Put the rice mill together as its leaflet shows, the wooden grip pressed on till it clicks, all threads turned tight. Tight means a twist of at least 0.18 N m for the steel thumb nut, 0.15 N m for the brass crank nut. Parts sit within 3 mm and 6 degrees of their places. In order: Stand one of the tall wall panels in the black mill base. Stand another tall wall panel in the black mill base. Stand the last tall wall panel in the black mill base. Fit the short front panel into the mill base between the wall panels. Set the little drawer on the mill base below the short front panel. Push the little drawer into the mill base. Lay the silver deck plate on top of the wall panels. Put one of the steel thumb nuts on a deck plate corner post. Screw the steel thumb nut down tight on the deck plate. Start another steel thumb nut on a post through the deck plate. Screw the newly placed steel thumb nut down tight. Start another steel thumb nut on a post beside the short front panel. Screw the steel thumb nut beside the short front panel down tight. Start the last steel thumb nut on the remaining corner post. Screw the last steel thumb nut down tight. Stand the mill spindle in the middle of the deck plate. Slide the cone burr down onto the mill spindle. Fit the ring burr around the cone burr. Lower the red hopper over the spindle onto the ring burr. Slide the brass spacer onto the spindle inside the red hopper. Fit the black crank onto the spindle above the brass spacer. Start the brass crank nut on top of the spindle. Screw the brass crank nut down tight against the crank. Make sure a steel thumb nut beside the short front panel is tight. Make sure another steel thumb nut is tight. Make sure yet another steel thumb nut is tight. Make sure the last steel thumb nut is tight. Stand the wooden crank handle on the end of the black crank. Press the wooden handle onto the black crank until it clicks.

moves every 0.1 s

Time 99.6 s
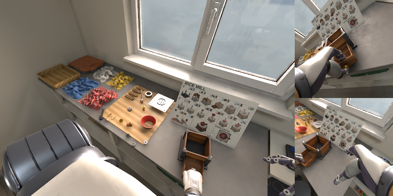C544 R620633282458590509521500598096t515488623i521606624m504606625r487607622l472604602e612605177 L555676288508598518466520408022t515471624i523434625m506434625r490457556l478458551e459638258

L507500520
L507500519
L506500515e505502514
L504500511e504502516
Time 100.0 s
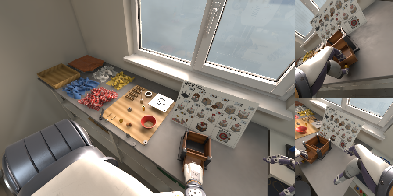C544 R620633282458590509521500598096t515488623i521606624m504606625r487607622l472604602e612605177 L557676294507598519466520408022t515471624i523434625m506434625r490457556l478458551e461638262

L502500507
hold
hold
hold
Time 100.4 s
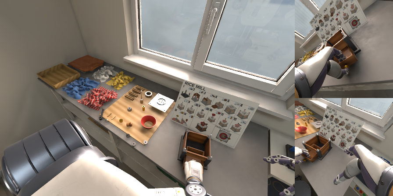C544 R620633282458590509521500598096t515488623i521606624m504606625r487607622l472604602e612605177 L558676297508598519466520408022t515471624i523434625m506434625r490457556l478458551e462639265

hold
hold
Lt501491498i499505499m500505499
L500498500t499500500i500501500m500501500
L500486499t500502500i500498500m500498500
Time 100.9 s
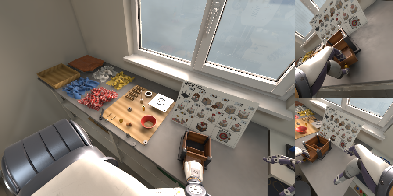C544 R620633282458590509521500598096t515488623i521606624m504606625r487607622l472604602e612605177 L558676297508598519466520408024t515472624i523433625m506433626r490457556l478458551e462639265

L500474499501501500500t500504500i500496500m500496500e502500509
L500472498503507502500t500510500i500489500m500489500r500501502l500501501e499500523
L500479498507515505500t501517500i500484500m500484500r500503503l500502505e495500530
L499490497512524509500t500513500i500488500m500488500r500502506l500501504e488499531
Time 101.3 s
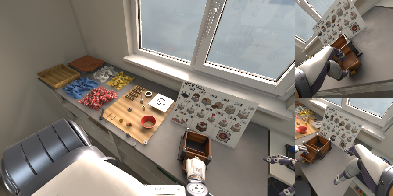C544 R620633282458590509521500598096t515488623i521606624m504606625r487607622l472604602e612605177 L558667296507597521461522411039t514479624i523425625m506425626r490458557l478459551e461639271

L499497496515530511500r500501504l501502504
L499502496516534512500t500502500l501501504
L499503495516535512500r500500502l501501504e481494531
L498503495517535512500r500500502
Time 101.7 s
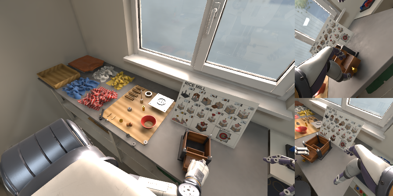C544 R620633282458590509521500598096t515488623i521606624m504606625r487607622l472604602e612605177 L558666295505592540422529444058t515490624i523417625m506416626r490460562l479461558e455637283

L498503495517535512500r500500502
L498503496517534512500r500500502
L498503496517535513500i501500500r500500502
L498504496517535513500r500500502e494483544
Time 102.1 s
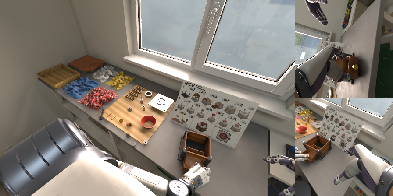C544 R620633282458590509521500598096t515488623i521606624m504606625r487607622l472604602e612605177 L557667294513582556403522491058t515490624i523417625m506416626r490460565l479461559e450633297

L497503496516534512500e497481544
L497503497514529510500e500481538
L498503498511524509500
L499510499508518507500
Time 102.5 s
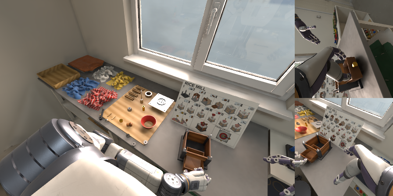C544 R620633282458590509521500598096t515488623i521606624m504606625r487607622l472604602e612605177 L557668293526573563406505533058t515490624i524417625m506416626r490460566l479461559e450626312

L499517499505512504500
L499523499
L500523501
L502516506500500500500
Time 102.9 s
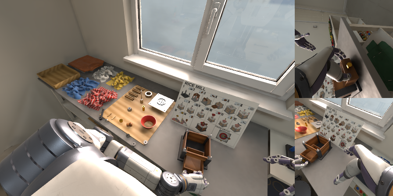C544 R620633282458590509521500598096t515488623i521606624m504606625r487607622l472604602e612605177 L556675293531571564410500543058t515490624i524417625m506416626r490460566l479461559e450625313

L505506511
L506500515
L506500517
L506500517
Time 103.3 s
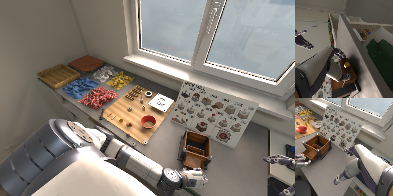C544 R620633282458590509521500598096t515488623i521606624m504606625r487607622l472604602e612605177 L558677298531571564410500543058t515490624i524417625m506416626r490460566l479461559e450624315

L506500516
L506500516
L506500516
L505500514
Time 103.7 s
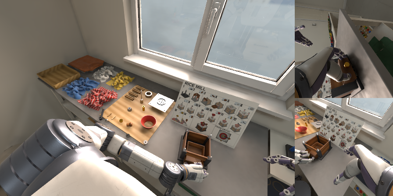C544 R620633282458590509521500598096t515488623i521606624m504606625r487607622l472604602e612605177 L561677304530571564410500543058t515490624i524417625m506416626r490460566l479461559e452623318

L504500510
L503500509
L502500507
L502500505
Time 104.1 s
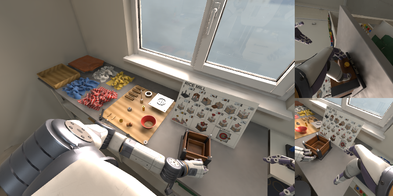C544 R620633282458590509521500598096t515488623i521606624m504606625r487607622l472604602e612605177 L562677308531571564410500543058t515490624i524417625m506416626r490460566l479461559e452622319

L501500502
hold
hold
Lt500494500i500506500m500506500
L499500499500499500500t500488500i500512500m500512500
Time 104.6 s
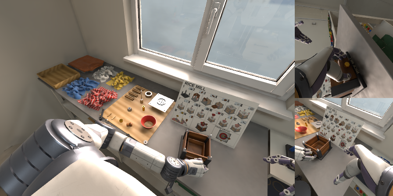C544 R620633282458590509521500598096t515488623i521606624m504606625r487607622l472604602e612605177 L562677308531571564410500543058t515490624i524417625m506416626r490460566l479461559e452622320

L499501499500498500500i500512500m500513500
L500501498500497500500i500503500m500504500
L500502498500497500500t500493499i499504500m500504499r500500499
L499501498500496500500t501485496i499508498m500508497r500500497l500500498
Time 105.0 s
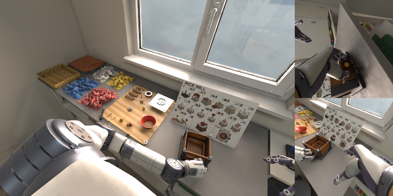C544 R620633282458590509521500598096t515488623i521606624m504606625r487607622l472604602e612605177 L562677308529571565409500541036t515478624i524427625m506428626r490460566l479461559e453623318

L499501499500496500500t502480494i499512497m499511496l501500497
L499500499500497500500t500501500i500501500m500500501r500500501l500500501e503502498
L500501499500497500500t500500501i500500501m500500501r500500501l500499500
Lt500493499i499504500m500503500r500499498l500499498
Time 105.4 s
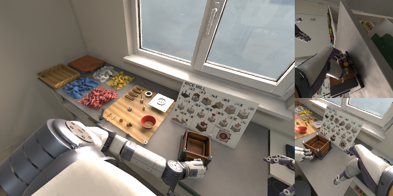C544 R620633282458590509521500598096t515488623i521606624m504606625r487607622l472604602e612605177 L561677307526571566407500537018t516468622i523434624m506434624r490460564l479461558e453624317

L500501499500498500500t499506502i500498501m500498501r500500501l500500501
Lt499509502l500500502
L500500499500499500500t499511502i501495501m500495501l500500502
L500500500t500504501i501498500l500500501
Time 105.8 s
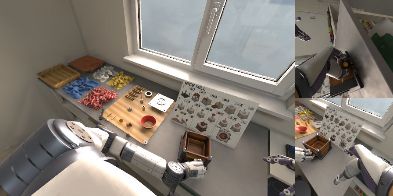C544 R620633282458590509521500598096t515488623i521606624m504606625r487607622l472604602e612605177 L561677307524571567406500534027t515474624i523432626m506432625r490460566l479461559e453624316

hold
Lt500499500
hold
Lt500487500i500512500m500512500
hold
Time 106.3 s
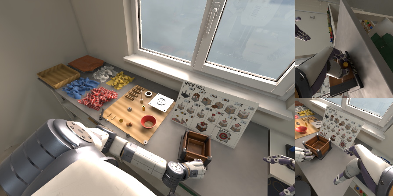C544 R620633282458590509521500598096t515488623i521606624m504606625r487607622l472604602e612605177 L561677307524571567406500534017t515469625i524437626m506437626r490460566l478461559e453624316

Lt500494500i499506500m500505500
Lt501496498i499499499m500499499
Lt502490495i499501498m500501497r500500497l501500497
Lt502489496i499503498m500504497
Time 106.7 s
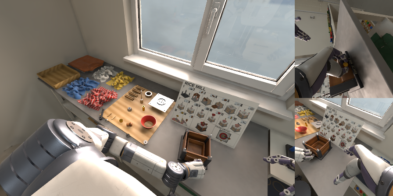C544 R620633282458590509521500598096t515488623i521606624m504606625r487607622l472604602e612605177 L561677307524571567406500534014t515466624i524438625m506437625r490460564l479461558e453624316

Lt501494498m500504498r500500497
Lt500494499i499505499m500505499r500500497l501500497
hold
Lt501492498r500500497
Lr499500497l500500498
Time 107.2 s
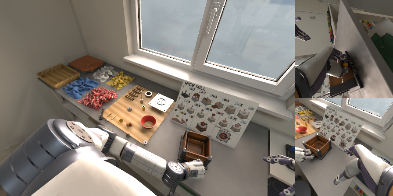C544 R620633282458590509521500598096t515488623i521606624m504606625r487607622l472604602e612605177 L561677307524571567406500534013t515467624i524439625m506438625r491460561l480461555e453624316

hold
L499500498
L499500497r500499498l500499499
L499500497
hold
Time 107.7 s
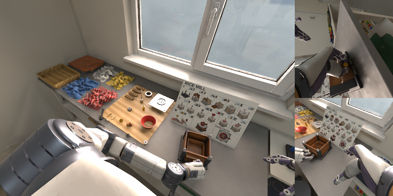C544 R620633282458590509521500598096t515488623i521606624m504606625r487607622l472604602e612605177 L561677306524571567406500534013t515467624i524439625m506438625r490459557l479460552e453625315

Lt500492498r500499499l500499499
L500500500500499500500
hold
Lr500498499l500499499
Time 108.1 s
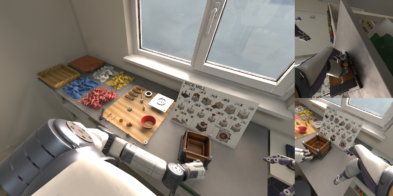C544 R620633282458590509521500598096t515488623i521606624m504606625r487607622l472604602e612605177 L561677306524571567406500533013t515467624i524439625m506438625r490457556l478458551e453625315

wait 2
L500500502
L500500503
L501500504
hold
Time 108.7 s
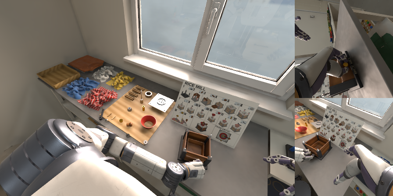C544 R620633282458590509521500598096t515488623i521606624m504606625r487607622l472604602e612605177 L561678307524571567406500533013t515467624i524439625m506438625r490457556l478458551e453625315

hold
hold
L500499499
L500500498
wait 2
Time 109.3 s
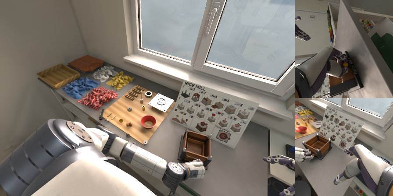C544 R620633282458590509521500598096t515488623i521606624m504606625r487607622l472604602e612605177 L561678307524571567406500533013t515467624i524439625m506438625r490457556l478458551e453625315

hold
hold
L500500501
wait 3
L500499501
L500499502
hold
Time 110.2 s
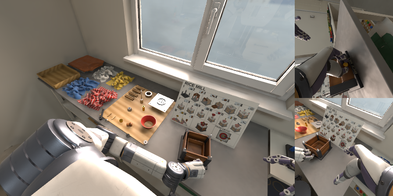C544 R620633282458590509521500598096t515488623i521606624m504606625r487607622l472604602e612605177 L561677307524571567406500533013t515467624i524439625m506438625r490457556l478458551e453625315

L501500501
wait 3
Lt500496499i500502499m500502499
Lt500501500i500501500m500501500
Lt500502500i500498500m500498500
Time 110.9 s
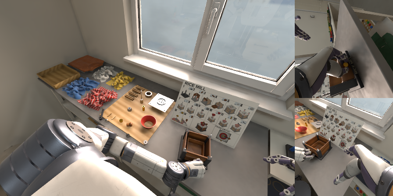C544 R620633282458590509521500598096t515488623i521606624m504606625r487607622l472604602e612605177 L562677307524571567406500533015t515468624i524438625m506438625r490457556l478458551e453625316

Lt500504500i500496500m500496500
Lt500511500i500489500m500489500r500501502l500501501
L500498500t500512500i500489500m500490500r500503503l501502505
L499489500r500502506l500501504
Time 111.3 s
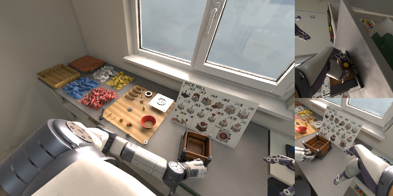C544 R620633282458590509521500598096t515488623i521606624m504606625r487607622l472604602e612605177 L562677307524571567406500533036t514479624i524427625m506427625r490459558l478460553e453625316

L499477500r500501504l501502504
L500464500m500499500l501501504
L500457500t501500500r500500502l501501504e504490514
L500460500
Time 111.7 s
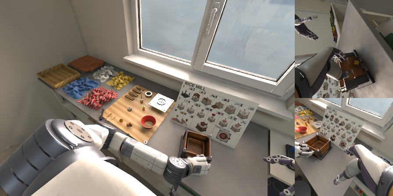C544 R620633282458590509521500598096t515488623i521606624m504606625r487607622l472604602e612605177 L562665307524571567406500533040t514481624i524426625m506426625r490459562l479461558e454622319

L500471500r500500502
L500484500r500500502l500500501
hold
L500499500r500500502
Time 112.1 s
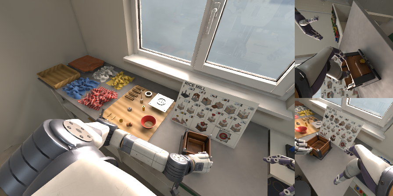C544 R620633282458590509521500598096t515488623i521606624m504606625r487607622l472604602e612605177 L561657307524571567406500533040t515481624i524426625m506426625r490460565l479461559e454620322

hold
hold
B500502496
B499509484
B497520467
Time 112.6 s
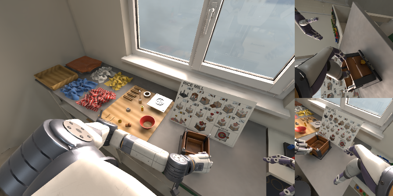C544 R619633282458590509521500598096t515488623i521606624m504606625r487607622l472604602e612605178 L561658307523571567406500533040t515481624i524426625m506426625r490460566l479461559e453620321

B495530451
B493537438
B491541431
B489542429
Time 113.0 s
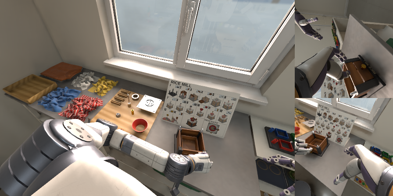C544 R620633282458590509521500598096t515488623i521606624m504606625r487607622l472604602e615605179 L562657307524571567406500533040t515481624i524426625m506426625r490460566l479461560e454620319

B488539433
B487533441
B488525453
B492516469
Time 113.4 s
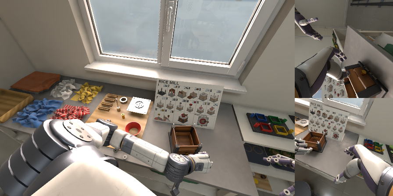C544 R620633282458590509521500598096t515488623i521606624m504606625r487607622l472604602e614605178 L562657307524571567406500533040t515481624i524426625m506426625r490460566l479461559e455620321

B497507486
hold
hold
hold
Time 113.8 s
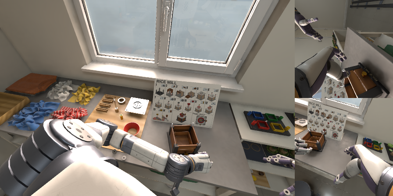C544 R619633282458590509521500598096t515488623i521606624m504606625r487607622l472604602e611605177 L561658307524571567406500533040t515481624i524426625m506426625r490460566l479461559e454620321

hold
hold
hold
hold
